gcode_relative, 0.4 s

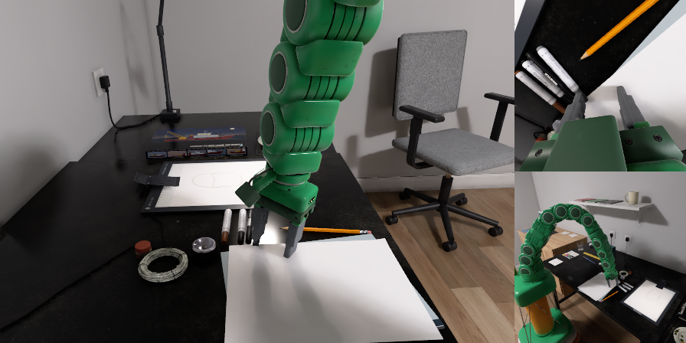R 460 -433 24, 14 -11 -98, -80 57 -18, 54. Camera 502 101 406, -3 -90 -43, -100 4 -2

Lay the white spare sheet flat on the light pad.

G91 G1 X1.2 Y-0.8 Z-3.5 A2.7 B3.4 C0.1 S55.1
